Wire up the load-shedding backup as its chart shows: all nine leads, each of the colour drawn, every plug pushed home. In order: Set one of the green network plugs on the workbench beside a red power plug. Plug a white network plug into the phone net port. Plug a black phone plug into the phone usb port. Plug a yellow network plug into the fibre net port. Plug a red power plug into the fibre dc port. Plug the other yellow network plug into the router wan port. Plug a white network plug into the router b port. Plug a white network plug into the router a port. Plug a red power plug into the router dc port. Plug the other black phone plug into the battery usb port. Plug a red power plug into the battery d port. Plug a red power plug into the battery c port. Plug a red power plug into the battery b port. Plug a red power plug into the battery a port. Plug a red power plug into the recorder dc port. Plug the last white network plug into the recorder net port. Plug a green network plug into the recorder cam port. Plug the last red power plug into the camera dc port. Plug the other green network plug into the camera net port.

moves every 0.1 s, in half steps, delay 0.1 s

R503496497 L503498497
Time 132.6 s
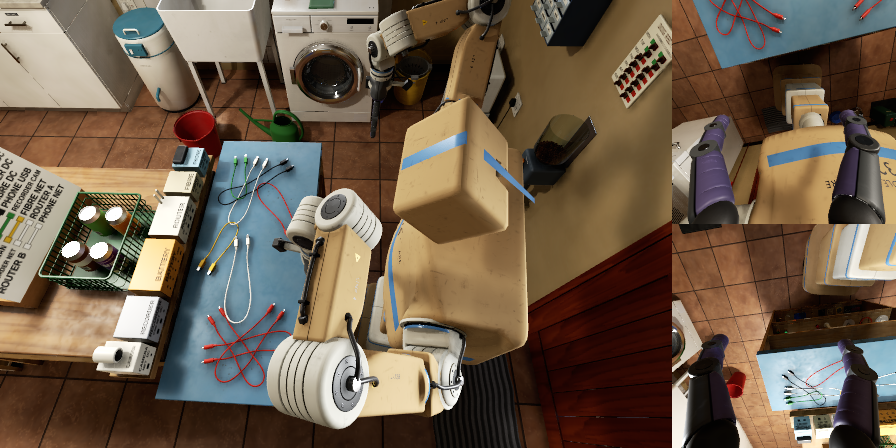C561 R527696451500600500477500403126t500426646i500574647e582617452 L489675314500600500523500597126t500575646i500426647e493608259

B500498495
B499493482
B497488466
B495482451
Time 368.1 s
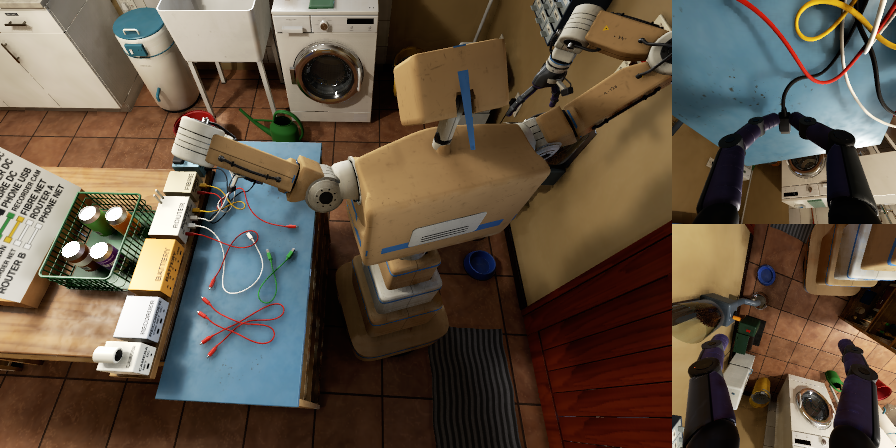C561 R650702462500600500403500476126t500426646i500574647e677624414 L420751432509595529404500528009t500513645i500488646e423640377

L482476423497422500500e521468446
L482476423500424500500e526464459
L479476421500422500500
L476478421498422499500
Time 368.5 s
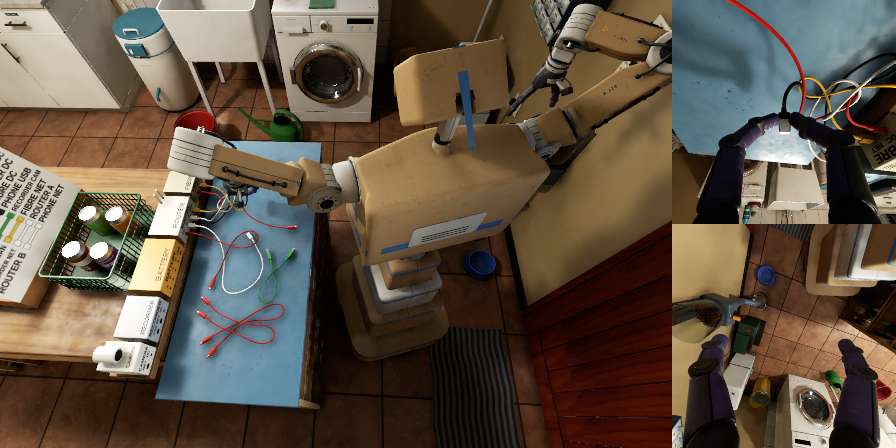C561 R650702462500600500403500476126t500426646i500574647e677625414 L416746416492595529404501471008t500513645i500488646e427633364

L469486414498422499500
L458496402500424500500
L448508396500428500500
L438518395502438501500
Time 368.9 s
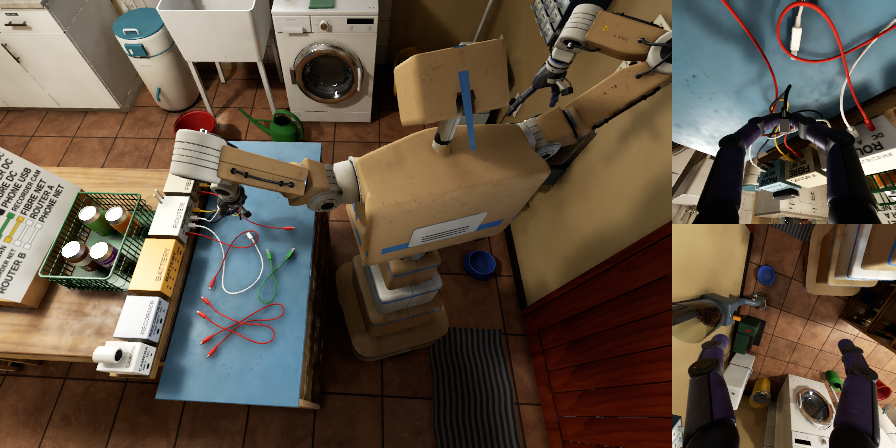C561 R650702462500600500403500476126t500426646i500574647e677624414 L408744397478596520436502423008t500513645i500488646e432628357

L435526395503444500500t500480490i500530483
L435528395503448500500t500486494i500521490e489522479
L432528408500456500500i500522490
L430526434499466502500t500488495i500519491
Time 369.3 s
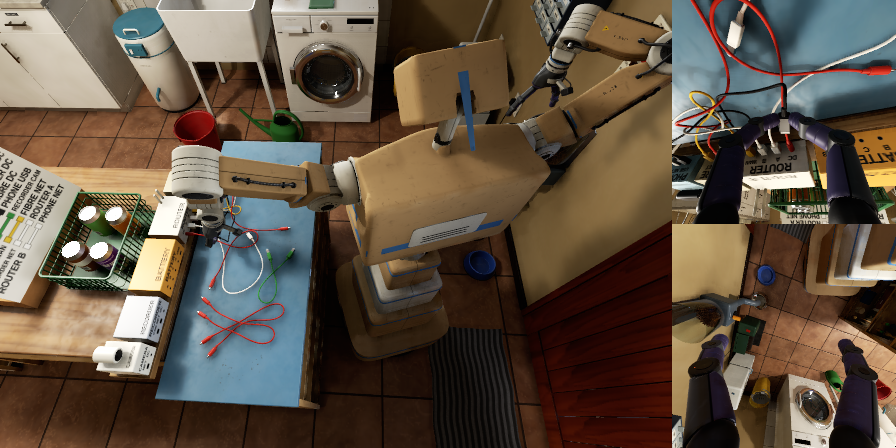C561 R650702462500600500403500476126t500426646i500574647e677624414 L395749375472595511474504404009t500513645i500488646e431631350

L438522462500480503500t500485493i500522489
L451516483502492501500t500483492i500525487
L469508496t500480490i500528484
L487502499t500482491i500527486
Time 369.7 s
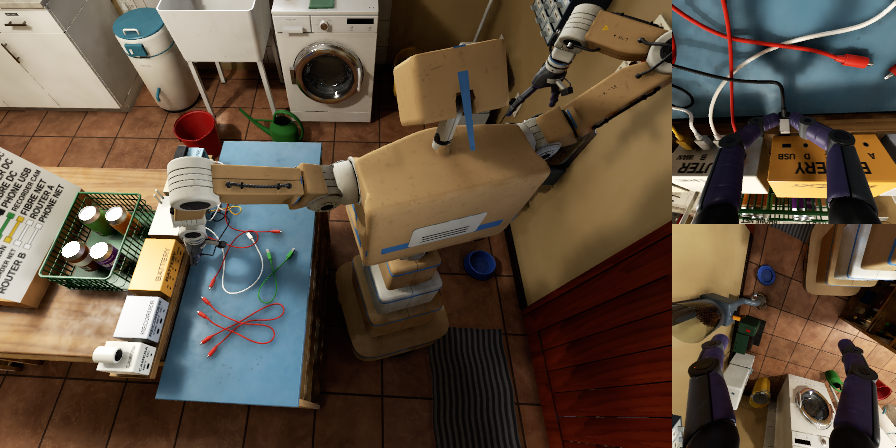C561 R650702462500600500403500476126t500426646i500574647e677624414 L381755365471595507490504401009t500514645i500488646e427638349

Lt500488495i500518492
Lt500490496i500515494
hold
L501496498
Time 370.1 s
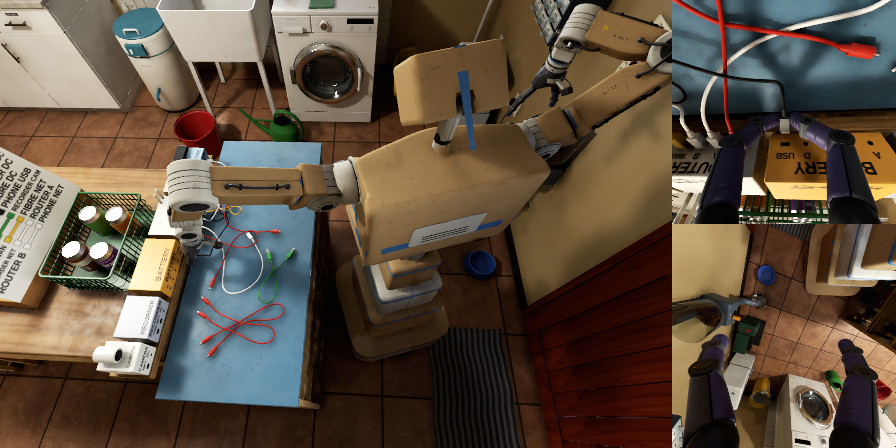C561 R650702462500600500403500476126t500426646i500574647e677624414 L379755365470595507491504401009t500514646i500488646e426639349

hold
hold
hold
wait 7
L501496498499498502500
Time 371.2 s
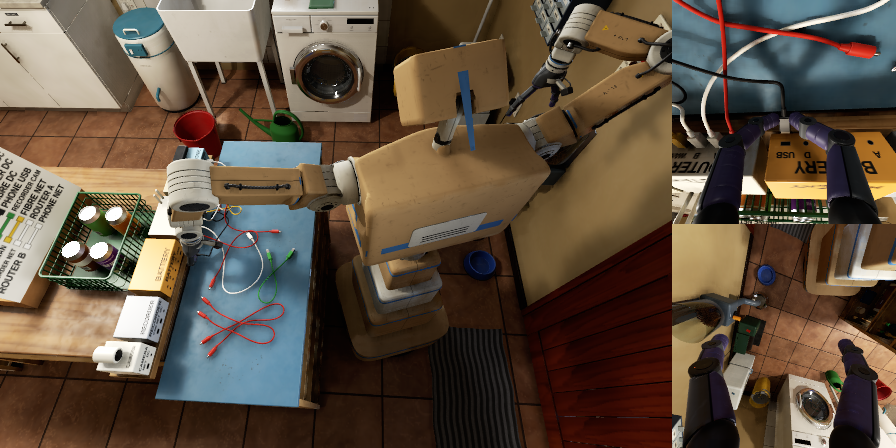C561 R650702462500600500403500476126t500426646i500574647e677624414 L379755365470595507490504401010t500514646i500488646e426639349

L497494500
L495490503497496500500
L495490503497494500500
L493492502
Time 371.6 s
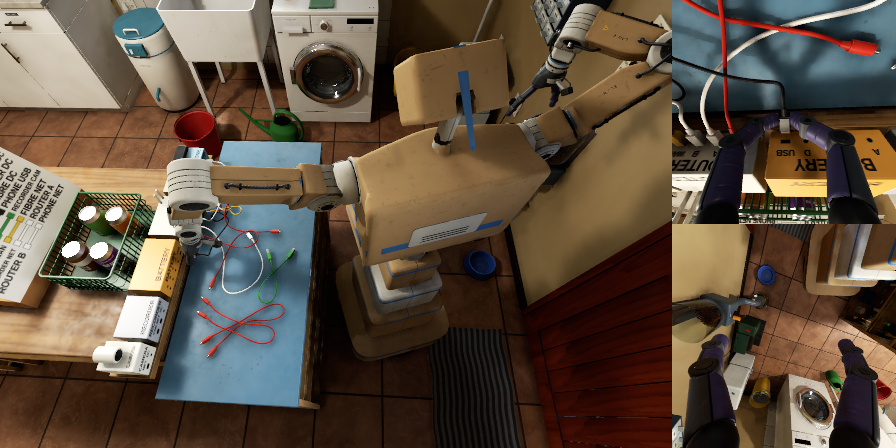C561 R650702462500600500403500476126t500426646i500574647e677624414 L378755366470595505492503400010t500514646i500488646e426639350

L490494499499498502500
L491496498
L491498498
L493498499
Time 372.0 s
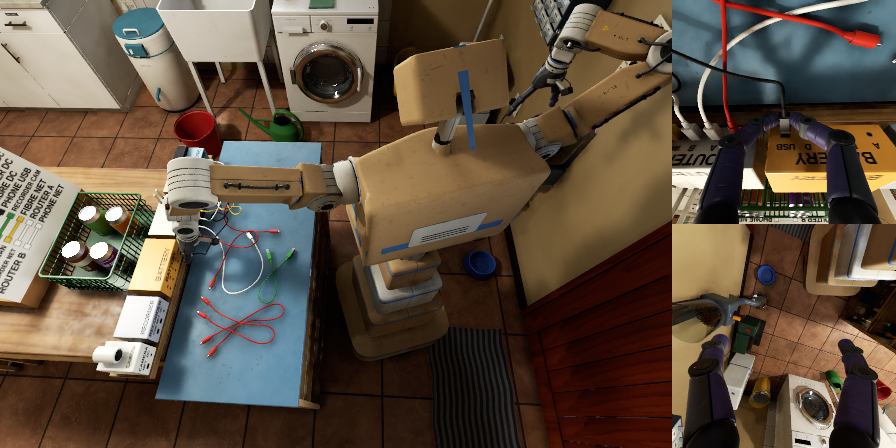C561 R650702462500600500403500476126t500426646i500574647e677624414 L376754366469595504494502400010t500514646i500488646e426640351

L493496499
L493496499
L496498499
L496498499
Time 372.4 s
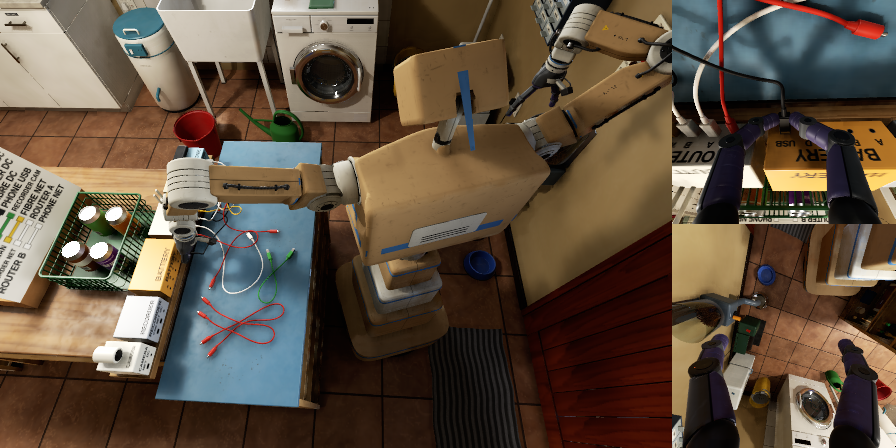C561 R650702462500600500403500476126t500426646i500574647e677624414 L374754366469595503494502400010t500514646i500488646e425640351

L496496499
L496496499497500500500
L493496499494500500500t500487494i500520490
L493498499t500484493i500523488
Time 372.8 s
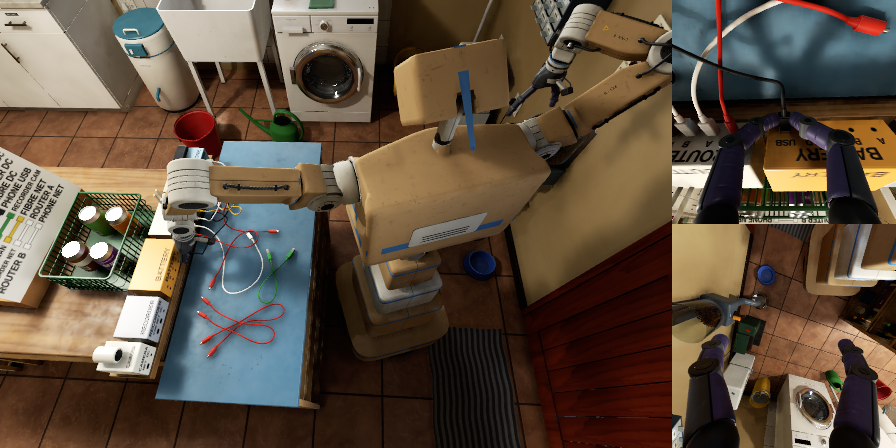C561 R650702462500600500403500476126t500426646i500574647e677624414 L374754366470595503494501400010t500514646i500488646e425641351

L491498498502500501500t500482491i500527486
L489498498507500501500t500480490i500529484
L489496498510500501500t500477488i500532481
L489496498t500477488i500534480
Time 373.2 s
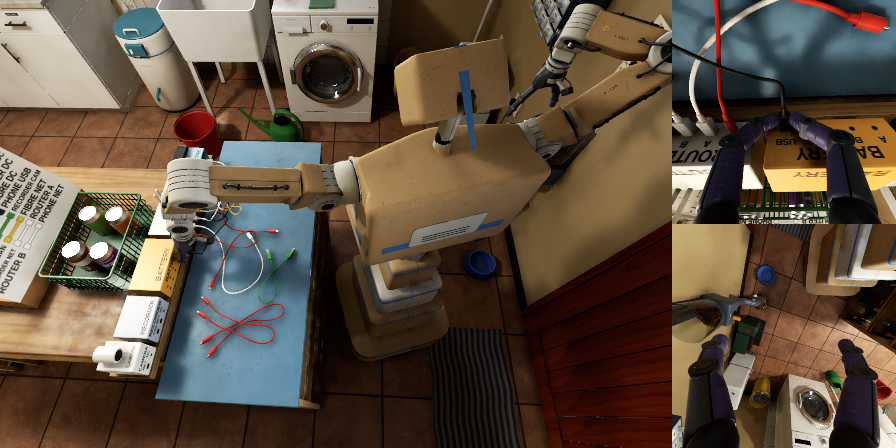C561 R650702462500600500403500476126t500426646i500574647e677624414 L373754366470595503494502400009t500513645i500488646e424642351

L486498498499500502500
L484498500492500503500
L486498501490500502500
L489498501493500502500
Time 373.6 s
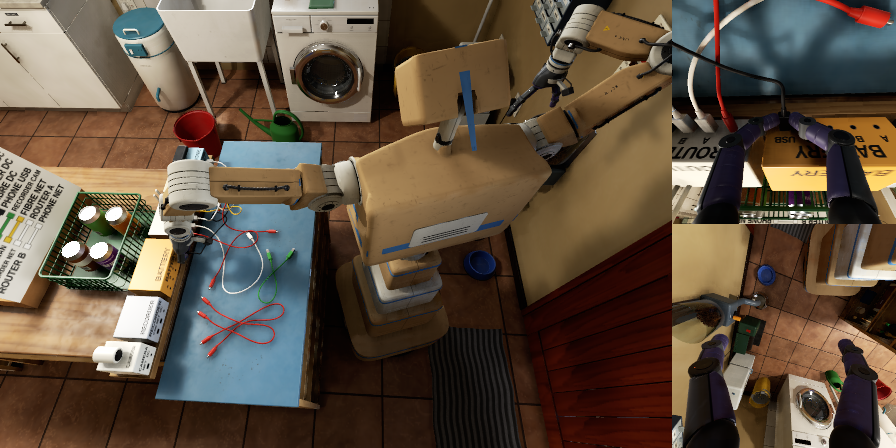C561 R650702462500600500403500476126t500426646i500574647e677624414 L372754366470595503494501400008t500513645i500488646e424642352

hold
hold
hold
hold
